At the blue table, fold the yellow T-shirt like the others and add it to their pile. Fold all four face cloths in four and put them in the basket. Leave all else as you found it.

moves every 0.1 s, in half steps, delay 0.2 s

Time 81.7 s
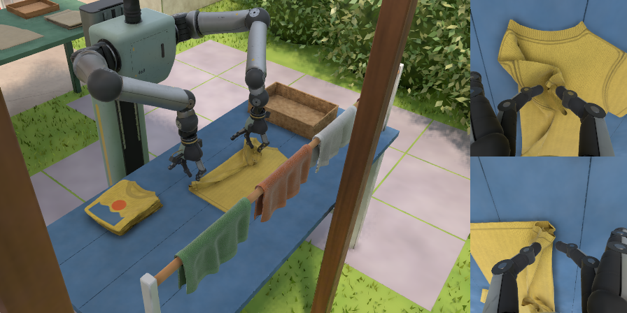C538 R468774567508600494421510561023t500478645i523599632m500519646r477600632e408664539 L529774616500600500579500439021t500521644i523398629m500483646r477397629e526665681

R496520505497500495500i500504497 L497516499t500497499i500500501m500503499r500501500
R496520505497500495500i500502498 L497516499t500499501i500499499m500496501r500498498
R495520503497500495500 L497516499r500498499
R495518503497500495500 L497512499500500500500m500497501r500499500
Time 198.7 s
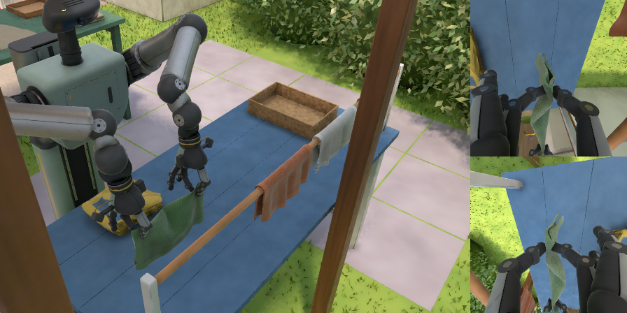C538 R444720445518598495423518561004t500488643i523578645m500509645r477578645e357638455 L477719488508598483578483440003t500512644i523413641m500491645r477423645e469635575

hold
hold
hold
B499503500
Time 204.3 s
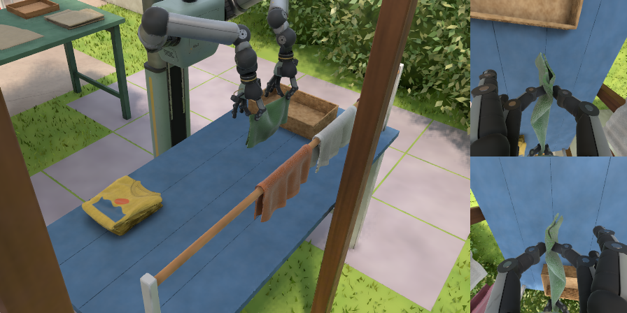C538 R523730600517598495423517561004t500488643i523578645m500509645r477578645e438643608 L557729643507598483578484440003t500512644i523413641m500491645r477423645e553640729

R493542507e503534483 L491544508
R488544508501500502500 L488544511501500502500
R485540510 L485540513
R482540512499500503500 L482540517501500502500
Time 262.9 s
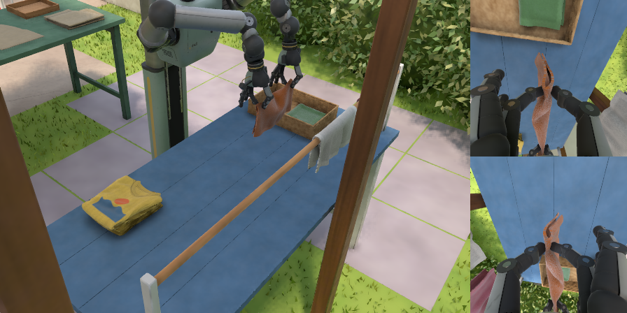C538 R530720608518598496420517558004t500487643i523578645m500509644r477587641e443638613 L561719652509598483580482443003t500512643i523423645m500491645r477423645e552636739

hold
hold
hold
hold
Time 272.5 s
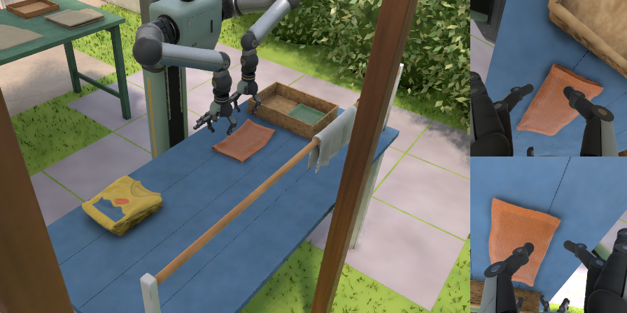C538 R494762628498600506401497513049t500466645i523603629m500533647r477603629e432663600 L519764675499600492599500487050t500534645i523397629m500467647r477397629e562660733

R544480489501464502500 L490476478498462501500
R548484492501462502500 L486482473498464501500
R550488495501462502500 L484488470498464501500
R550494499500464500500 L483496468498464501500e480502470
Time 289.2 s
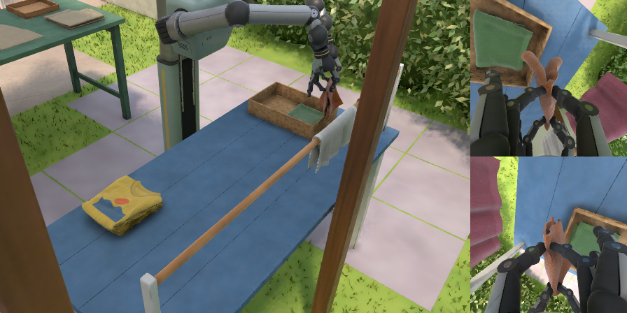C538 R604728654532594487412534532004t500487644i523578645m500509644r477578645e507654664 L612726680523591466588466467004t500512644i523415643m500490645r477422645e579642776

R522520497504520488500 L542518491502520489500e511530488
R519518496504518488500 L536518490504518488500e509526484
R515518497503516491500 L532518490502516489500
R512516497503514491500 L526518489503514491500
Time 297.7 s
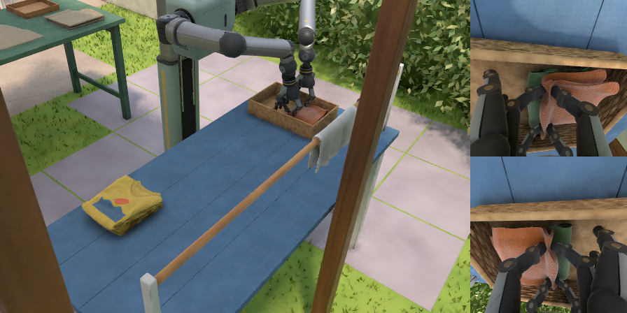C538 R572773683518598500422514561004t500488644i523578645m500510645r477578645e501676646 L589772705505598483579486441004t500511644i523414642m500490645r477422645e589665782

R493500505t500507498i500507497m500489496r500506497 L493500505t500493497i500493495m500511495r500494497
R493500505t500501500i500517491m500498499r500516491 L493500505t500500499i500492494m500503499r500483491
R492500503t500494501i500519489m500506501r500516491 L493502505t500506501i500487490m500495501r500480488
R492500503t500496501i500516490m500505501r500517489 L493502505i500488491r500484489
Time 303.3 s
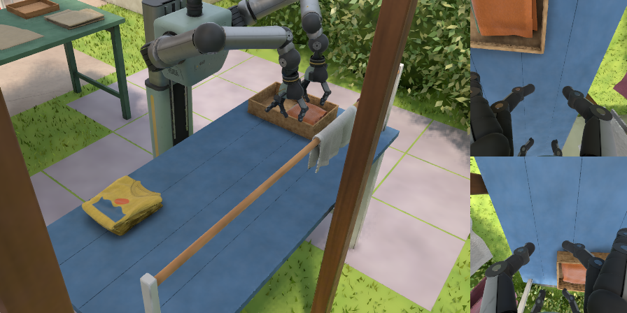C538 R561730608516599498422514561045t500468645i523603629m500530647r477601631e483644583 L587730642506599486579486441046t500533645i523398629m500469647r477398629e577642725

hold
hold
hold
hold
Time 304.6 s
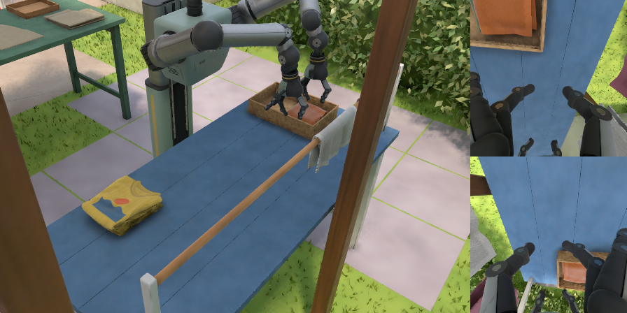C538 R561726606517599497422515561045t500468645i523603629m500530647r477601631e480642583 L587726640507599485579485441046t500533645i523398629m500469647r477398629e576641724

R491456465498500497500e470460509 L496456473496500498500
R490452461497500495500e471468503 L498452470495500496500
R492450457497500495500 L499452464495500496500
R493452451497500495500 L502452460495500496500
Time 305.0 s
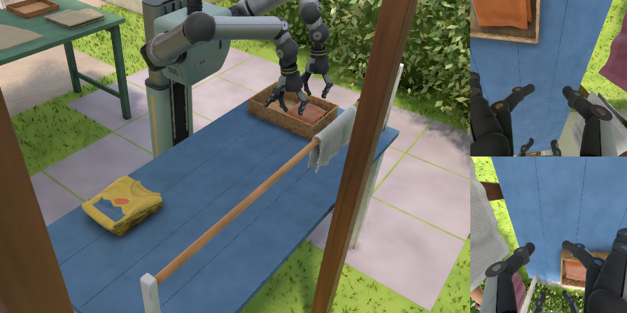C538 R559715597520598494422519560045t500468645i523603629m500530647r477601631e474635583 L587715633509598481579481442046t500533645i523398629m500469647r477398629e573637721

R495452447495500496500 L502452457495500496500
R500454447495500496500 L505454455495500496500
R501460446497500495500 L510456454495500496500
R505464441497500495500 L513462452495500496500
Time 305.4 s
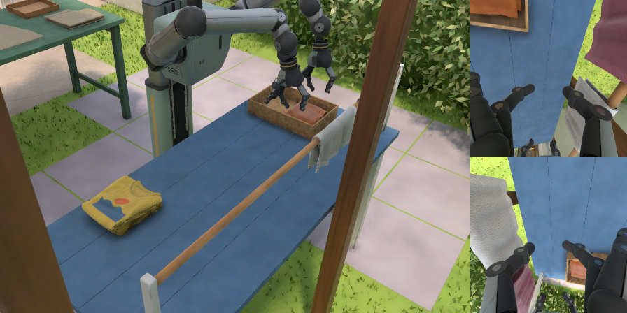C538 R559706587522597492423523559045t500468645i523603629m500530647r477601631e469631583 L588706625511597478579478442046t500533645i523398629m500469647r477398629e569633715

R507468439497500495500 L516468450494500495500
R511474439497500495500 L521474446494500495500
R516478438497500495500 L524478447493500497500
R520486438495500496500 L527484447493500497500
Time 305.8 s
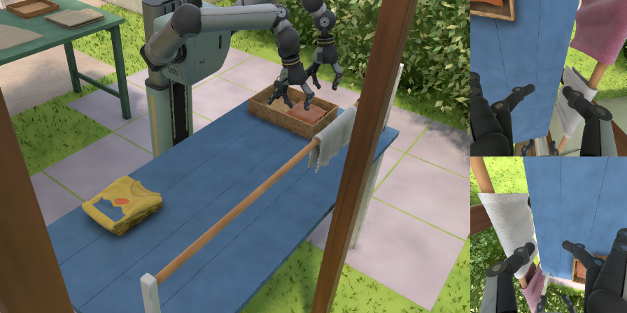C538 R560699573526596490424527559045t500468645i523603629m500530647r477601631e467630582 L592698613514596474578473443046t500533645i523398629m500469647r477398629e564632705

R523492438495500496500 L531492447495500496500
R522498441497502495500 L531498450495500496500
R521504446497502495500 L530502455495500496500
R520506455497500495500 L526504463495500496500
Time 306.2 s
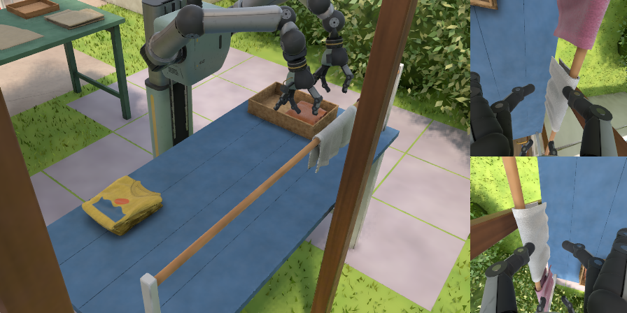C538 R565697559528595488425530558045t500468645i523603629m500530647r477601631e471632583 L598696602515594471577470444046t500533645i523398629m500469647r477398629e559635693

R518506463 L521506471495500496500
R515506473496500498500 L517506479
R511508480496500498500 L516506484498500497500
R508506487 L509504489
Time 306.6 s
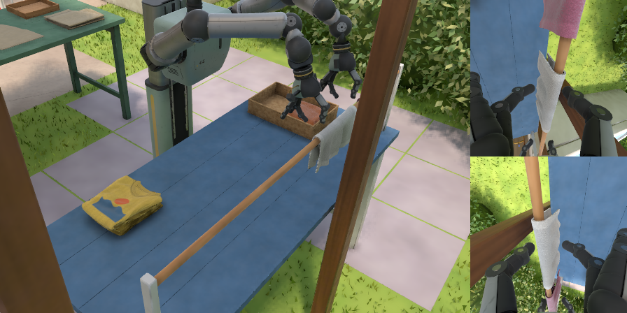C538 R569698550530594486425533558045t500468645i523603629m500530647r477601631e475635584 L603697594517593468577467445046t500533645i523398629m500469647r477398629e557639685

R504502492 L504504495
hold
hold
L498500501
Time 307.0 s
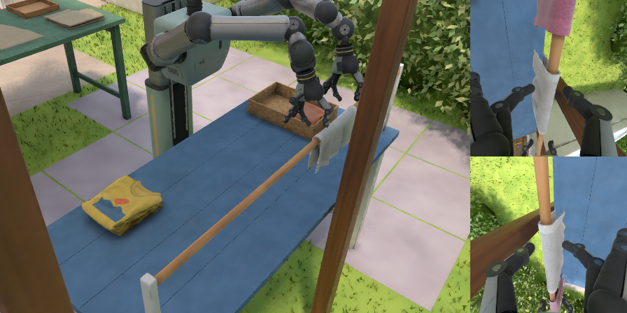C538 R571699548531594485425534557045t500468645i523603629m500530647r477601631e477636584 L605698592518593468576466445046t500533645i523398629m500469647r477398629e556641683

hold
hold
R498504501t500501500m500499500r500502498 L498504501t500498500m500502500
R500506500t500502500r500503497 L500508500t500496499i500501501m500506499r500501501
R502512499501500502500 L502512496501500502500t500498500i500499500m500502500r500499500
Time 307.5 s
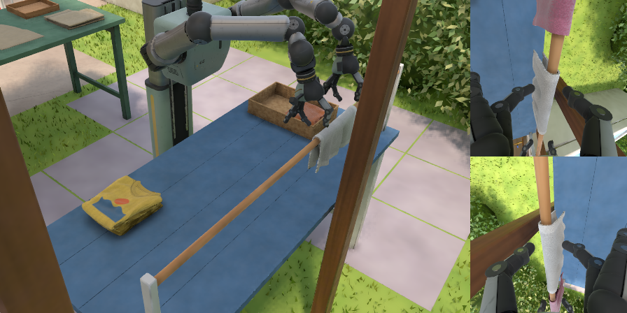C538 R571699548531594485426534557045t500468645i523603629m500530647r477601631e477636584 L605698592518593468576466445046t500532645i523398629m500469647r477398629e556641682

R503518498502500503500 L503516493502500503500
R505524497502500503500 L503522491502500503500
R505524497502500503500 L502524489502500503500
R506524498502500503500 L502524489502500503500i500501501m500499500
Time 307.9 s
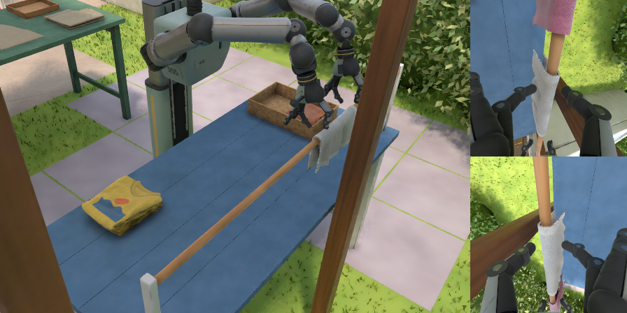C538 R572702547529595486425532558042t500469645i523603629m500529647r477600631e480638585 L606701590516594469577468445041t500530645i523397628m500472647r477398630e554644678

R506522498502500503500 L503522491502500503500
R505522497 L503522491
R503520498501500502500 L502520492501500502500
R502514499501500502500 L501514494501500502500
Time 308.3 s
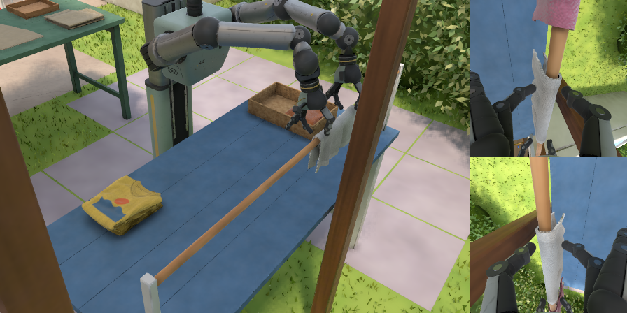C538 R573706546527595488424529558042t500469645i523603629m500529647r477600631e484642585 L607705588514594470578471444042t500530645i523397629m500471647r477399630e552650672

R502508499 L498508497
hold
L499500503500500500500
L499500503
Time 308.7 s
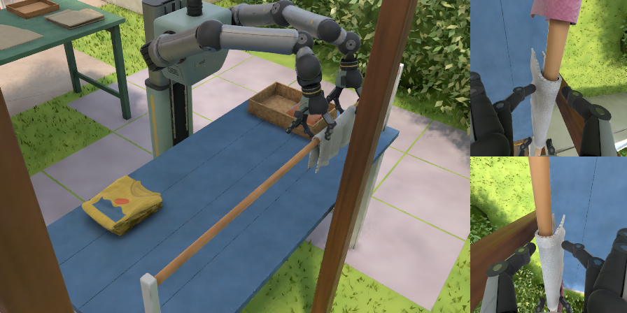C538 R574709545526596489424528559042t500469645i523603629m500529647r477600631e485643586 L607708586513595471578472444042t500530645i523398629m500471647r477399630e551653670

Rt500501500r500502498 Lt500499500m500502500
Rt500505499i500499501m500494499r500501499 Lt500495499i500502501m500507498r500500499
Rt500502500i500500499m500499500r500502498 Lt500498500i500500499m500502500r500499499
Rt500503499m500498499 Lt500497499i500500499m500503499
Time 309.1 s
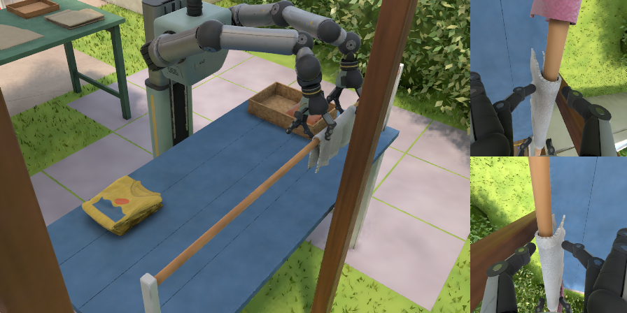C538 R574709545526596488424528559041t500470645i523603629m500529647r477600632e485643586 L607708586513595471578472444039t500530645i523398630m500473647r477399631e550653669

Rt500506499i500498501m500493499r500501499 Lt500495499i500502502m500507499r500499499
Rt500503500i500502498m500497500r500503497 Lt500498500i500499499m500501500r500497497
Rt500503500i500503497m500497500r500503497 Lt500498500i500499500m500503500r500498498
Rt500500501i500505496m500501501 L498500504t500495499i500503502m500508498r500499499
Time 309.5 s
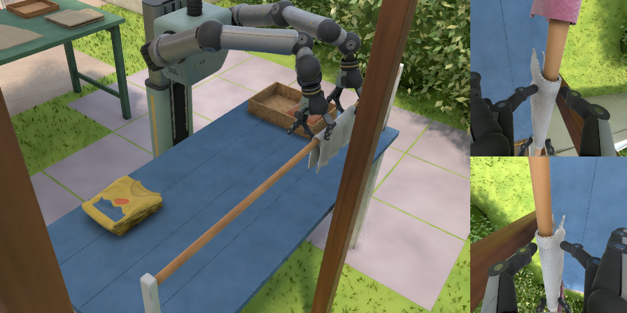C538 R574709545526596488424528559033t500474645i523598633m500524646r477599632e485643586 L607708586513595471578472444031t500526644i523399630m500477646r477401632e550653669

Lt500492498i500506505m500512497r500503503
Lm500510497r500506504
Ri500503497 Lt500496500i500506505m500507499r500506504
Rt500501500 Lt500494499i500507505m500510497r500506504
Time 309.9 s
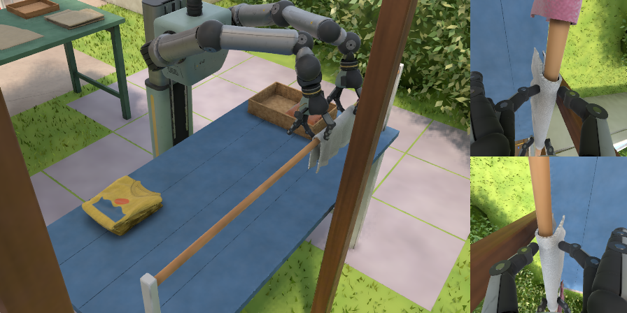C538 R574709545526596488424528559032t500474645i523601631m500524647r477599633e485643586 L607708586513595471578472444025t500523644i523402633m500480646r477403634e550653669

Rt500505499i500501499m500494499r500503497 Li500507504m500512497r500507504
Rt500503499i500502498m500499500r500504496 Lt500493498i500507504r500507504
Rt500503499m500497499 Lt500495499i500507504m500510497r500507504
Rt500507498i500500499m500493498r500502498 Lt500493498i500506504m500512496r500507504
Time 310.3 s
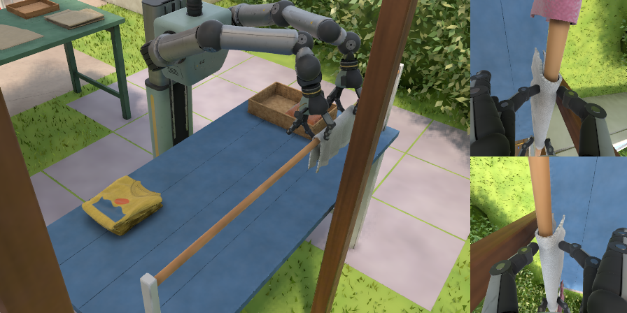C538 R574709545526596488424528558029t500475645i523600631m500522646r477598633e485643586 L607708586513595471578472444025t500522644i523410638m500479646r477411640e550653669

Rt500504500i500503498m500497501r500504496 Li500506503m500513496r500507504
Rt500503499m500498500 Li500506503
Rt500507498i500502499m500494498r500503498 Li500506503
Rt500511497i500497503m500488496r500499501
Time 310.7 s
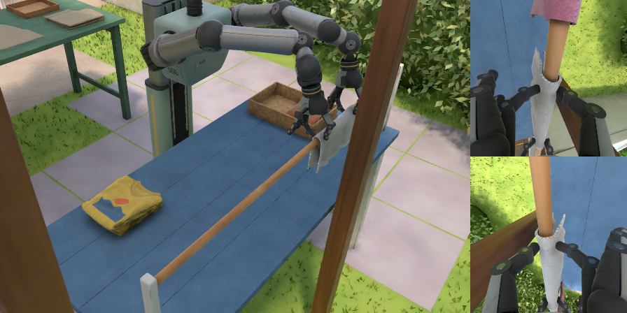C538 R574709545526596488424528558025t500476645i523599633m500519646r477597634e485643586 L607708586513595471578472444025t500522644i523417642m500479646r477419644e550653669

Ri500493506r500495503
Rr500493505
R498500504i500494505r500494505
R498498504i500494504r500493504 L498498504
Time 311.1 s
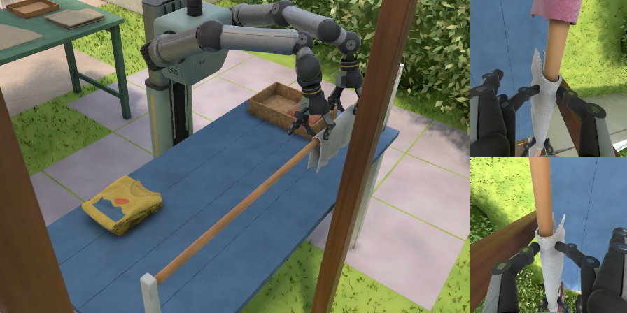C538 R574709545526596488424528558023t500477645i523596635m500517646r477595636e485643586 L607708586513595471578472444025t500522644i523422645m500480646r477421645e550653669

R495498503r500493504
R495496503t500510497m500489496r500494504 L498496504
R495496503t500510497r500493504 L497492507t500492498
R495496503t500510497i500503498 L497492507
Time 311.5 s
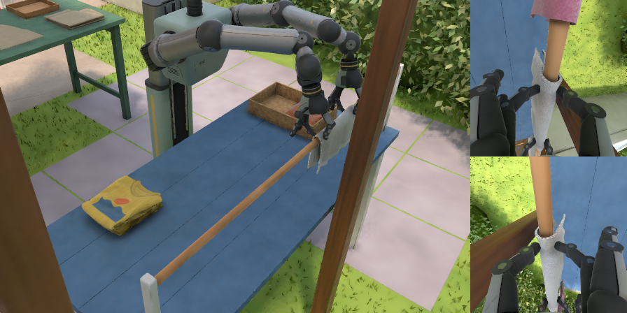C538 R574709545527596488424528558021t500478645i523587642m500516646r477587641e485643586 L607708586513595471578473444025t500522644i523422645m500480646r477421645e550653670

R497496502r500497501 L499494506m500513496
R497496502501500502500t500508498m500493498r500498501 L498496504t500493498m500513496
R497496502t500507498m500494498r500498501 L498498504
R497496502500500500500t500507498r500497501 L498498504t500494499m500510497
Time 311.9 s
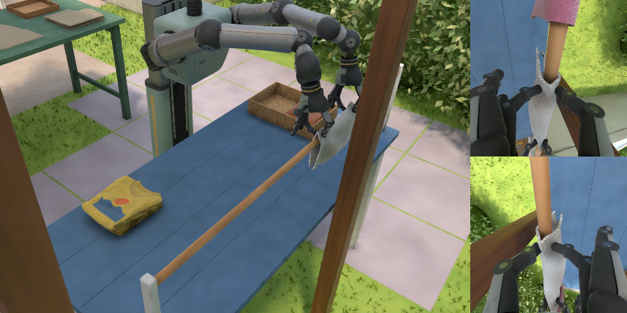C538 R573707545526596489424528558011t500482644i523585642m500511644r477581644e485642587 L607706587513595471578472444018t500518644i523422645m500483645r477421645e550652670

Rm500494498r500498501 Lm500509497
R497498502t500506498r500498500 L499498503t500495499m500509497
R497496502r500499500 L499498503t500495498
Rt500505499 L498498504m500509497
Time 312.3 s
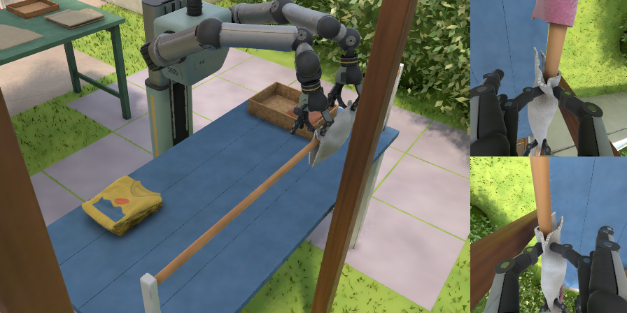C538 R573706546526596489424528559006t500485643i523586642m500509643r477579645e485642587 L607705587513595471578472444010t500515643i523422645m500488644r477421645e550651670

R499498503t500505499 Lt500495499
R499498503m500494499 L498500504
R497496502m500494498 L498498504
Rt500505498m500493498 L498498504t500495499m500507498
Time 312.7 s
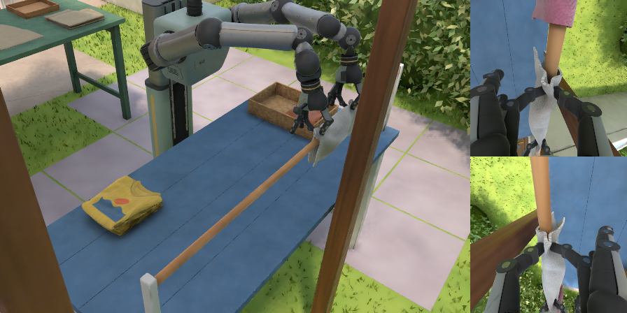C538 R573705546526596489424528559004t500487643i523586642m500509644r477577645e485641587 L607704587513595471578472444005t500513643i523422645m500491644r477421645e550651671

R498498504t500506498 Lm500508498
R498498504 L498498504
Lt500494498m500509497
R497498502m500493497
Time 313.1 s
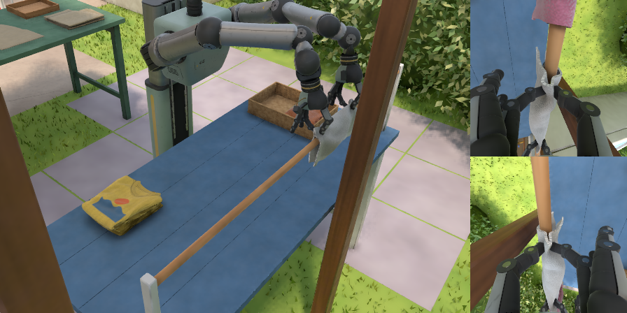C538 R573705546526596489424528559004t500487644i523586642m500508644r477577645e485641587 L606704588513595471578472444005t500513644i523422645m500491645r477421645e550650671

R497498502t500506498 L498498504
hold
hold
Rm500492497
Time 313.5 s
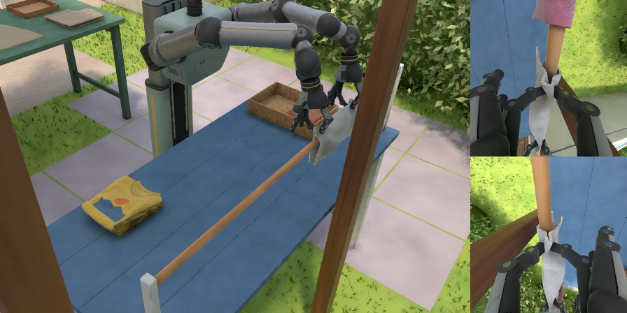C538 R572704546526596489424528559004t500487644i523586642m500508644r477577645e484641587 L606703588513595471578472444004t500513644i523422645m500491645r477421645e550650671

hold
hold
Rt500507498
hold
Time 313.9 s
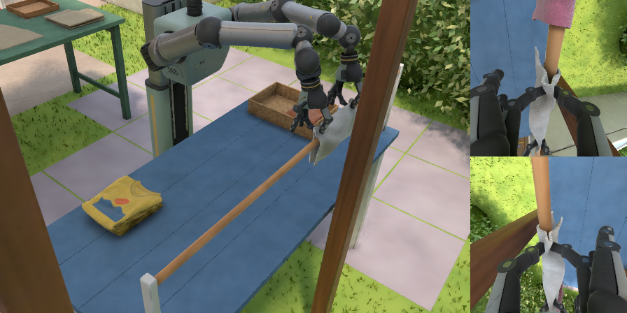C538 R572704546526596489424528559004t500487644i523586642m500508644r477577645e484641587 L606703588513595471578472444004t500513644i523422645m500491645r477421645e550650671

hold
hold
Rm500491497 L496500505
R498498501499500498500
R497498502498500497500t500507497 L498500504498500497500
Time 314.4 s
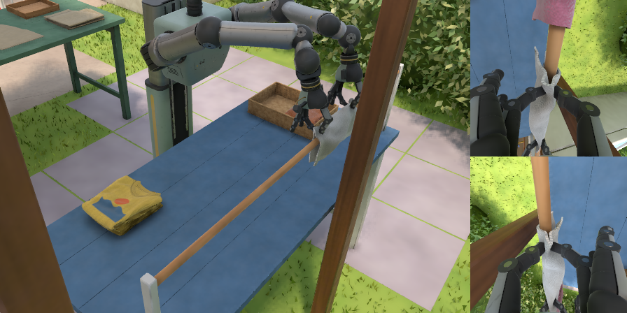C538 R572704546526596489424528559004t500487644i523586642m500509645r477577645e484641587 L606703588513595471578472444004t500513644i523422645m500491645r477421645e550650671

R497496502497500495500 L498498504497500495500
R498492504495500493500m500491496 L495492503495500493500
R496488505495500493500 L495488503497500495500
R495486503497500495500 L495486506497500495500
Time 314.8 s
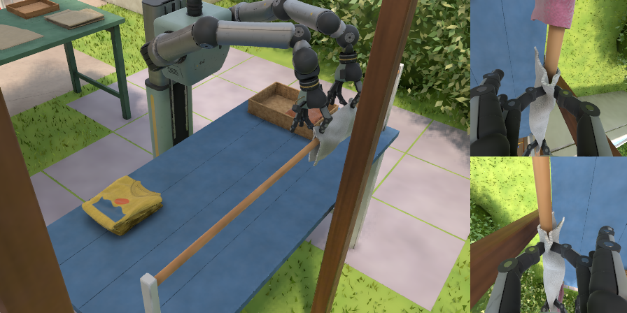C538 R572703546529595487425531558004t500487644i523586642m500508645r477577645e481640585 L606702588516594469577469445004t500513644i523422645m500491645r477421645e552647674

R495482503498500497500 L495484506497500495500
R496480505498500497500 L495480506
R495476506498500497500 L495476506498500497500
R492474506498500497500 L492472506
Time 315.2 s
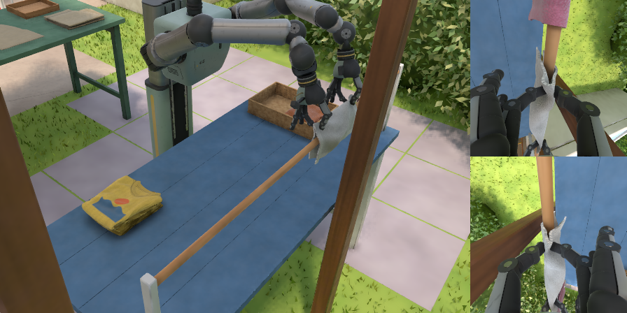C538 R572699546532593485426535557003t500487644i523586642m500508645r477577645e477637584 L606698589519593467576465445004t500513644i523422645m500491645r477421645e553644678

R490470507 L488470508498500497500t500493498
R490466507499500498500 L488468508
R487464509 L488466511
R485462510 L484462511502500499500m500510496
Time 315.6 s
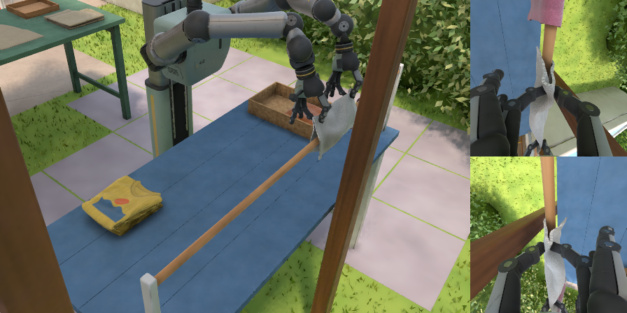C538 R570693547534593484426537557003t500487644i523586642m500508645r477577645e475634584 L604692590521592466575463446004t500513644i523422645m500491645r477421645e552640680

R482460512 L480460514
R479460515 L477460516503500501500t500493497
R475460517499500503500 L474462518
R471464518501500504500 L468464517501500502500
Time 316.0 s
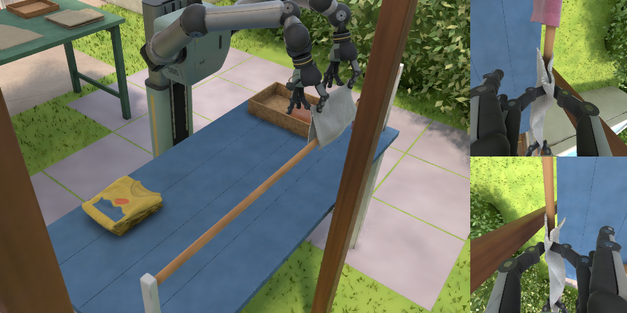C538 R567684549534593484426537557003t500487644i523586642m500508645r477577645e472630586 L600683592521592467575463445004t500512644i523422645m500491645r477421645e549635681

R468470520502500503500 L468470520502500503500
R464476522502500503500 L464476522504500502500
R459484521502500503500e467480501 L458484524504500502500
R455494523502500503500e458478499 L455492526504500502500e497470534
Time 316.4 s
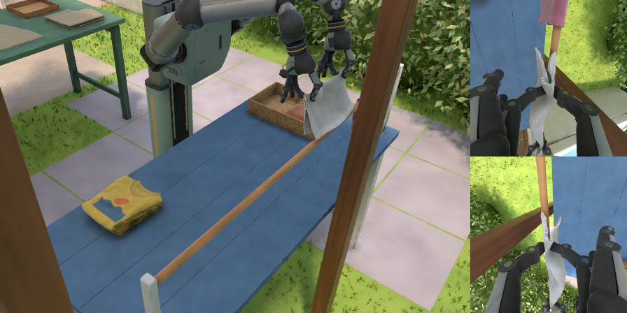C538 R560677553532594485426535557003t500487644i523586642m500508645r477577645e468626588 L593676596520593469576465445004t500512644i523422645m500491645r477421645e546630684

R457506525503500505500e459484494 L457504525503500505500e501474533
R460516523503500505500e464494486 L458516524503500505500
R464526518503500505500e468502481 L463526520505500504500
R468534517503500505500e472508480 L466532518505500504500
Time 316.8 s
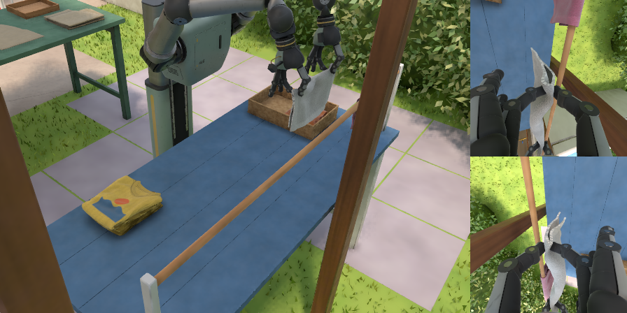C538 R551678558529595487425531558003t500487644i523586642m500508645r477577645e459622587 L584676601518594471577469444004t500512644i523422645m500491645r477421645e547624692

R470536516503500505500 L469536514503500505500e510496518
R473538514503500505500 L471540515505500507500e509498516
R476542511503500505500 L475542513505500504500
R480544509503500505500 L480544509505500504500
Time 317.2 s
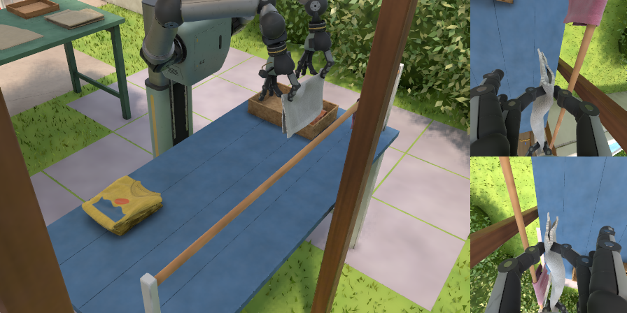C538 R545685561526596489424527559003t500487644i523587642m500508645r477577645e453624582 L577684604514596475578473443004t500512644i523422645m500491645r477421645e550623696

R481546508505500504500 L482546510503500505500
R484548509505500504500 L482548510503500505500
R485548506503500505500 L484548509505500504500
R486546505 L485548506
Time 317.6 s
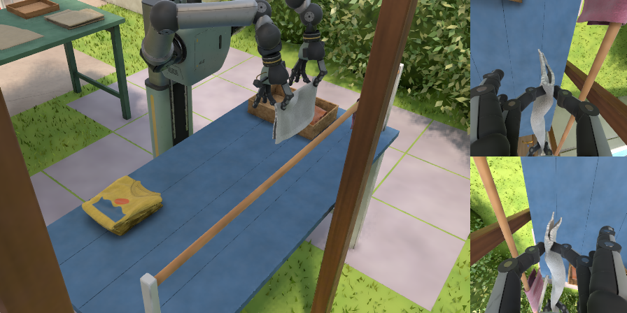C538 R541695563523597492423523560003t500487644i523587642m500508645r477577645e450628577 L574694606512597478578477442004t500512644i523422645m500491645r477421645e554626697

R488546503502500503500 L486546505502500503500
R491544504502500503500 L491544504502500503500
R491542504502500503500 L492544503
R492540503 L492540503503500501500
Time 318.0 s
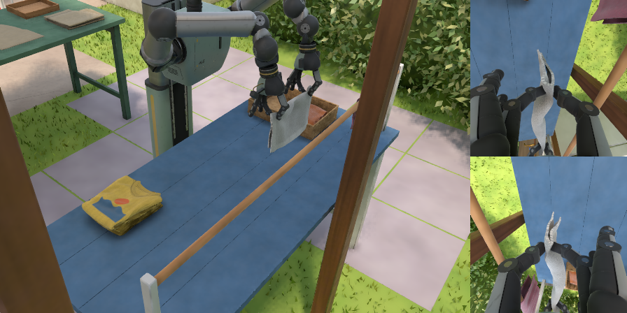C538 R539705563520598494422520560003t500487644i523587642m500509645r477577645e450632574 L571704606510598480579481442004t500512644i523422645m500491645r477421645e557630696

R492536503501500502500e500510493 L492536503
R494534502e503512491 L492534503501500502500
R497528502e504518488 L495532503
R497526502 L497526502
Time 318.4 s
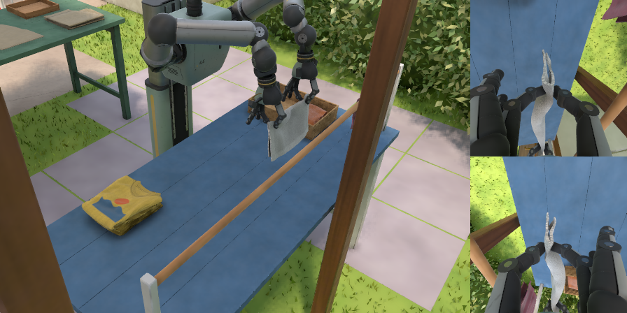C538 R537713563519598495422518560003t500487644i523587642m500509645r477577645e449635571 L570712607509598482579482441004t500512644i523422645m500491645r477421645e559633695

R497524502 L497524502
R497520502 L497520502502500499500
R497516502501500502500 L497516502
R498512501 L498512501
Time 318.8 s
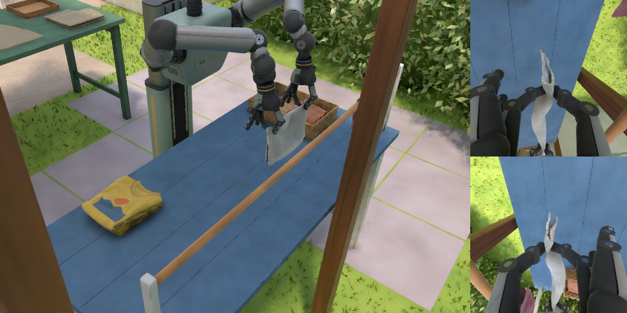C538 R537718564519598495422518560003t500487644i523587642m500509645r477577645e449638569 L569717607509598482579482441004t500512644i523422645m500491645r477421645e561636694

R498510501 L499510503
L499508503
R497504502
hold
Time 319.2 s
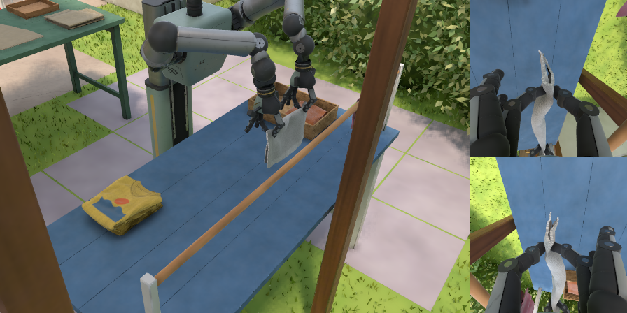C538 R537720563518598495422517560003t500487644i523587642m500509645r477577645e450639569 L569719606509598483579482441004t500512644i523422645m500491645r477421645e561637693

hold
hold
hold
hold
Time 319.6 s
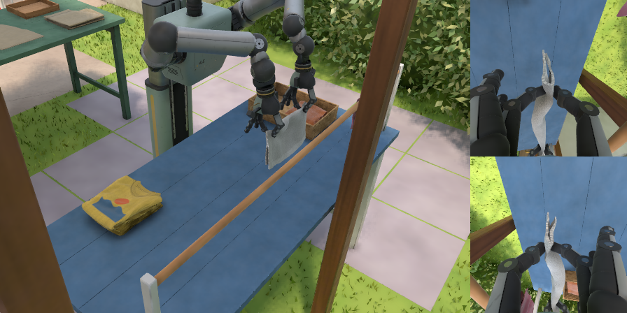C538 R537720563518598495422517560003t500487644i523587642m500509645r477577645e450639569 L569719606509598483579482441004t500512644i523422645m500491645r477421645e561637693

B494504500
B484512500
B471522500
B462529500
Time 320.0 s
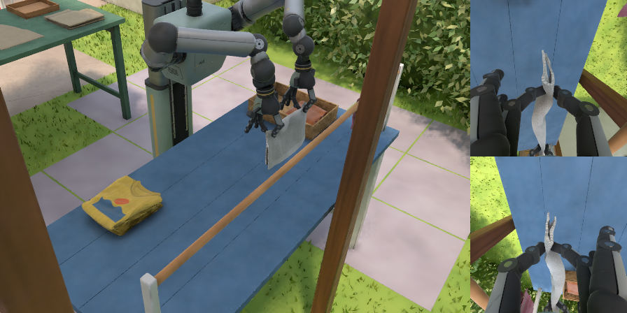C538 R536721566518598496422517560003t500487644i523587642m500509645r477577645e449639572 L568720609509598483579483441004t500512644i523422645m500491645r477421645e560637697

B456533500
B455534500
B457532499
B464527499
